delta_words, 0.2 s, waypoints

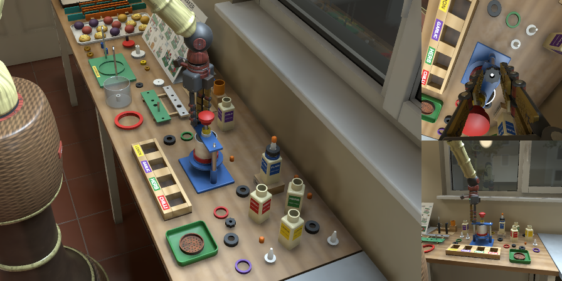R -26 966 1273, 0 100 0, 61 0 79, 33. Base. Camera 2001, 1 64 77, 100 -1 0

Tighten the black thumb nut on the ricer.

R right 0 ccw 25 close 11 B500500500
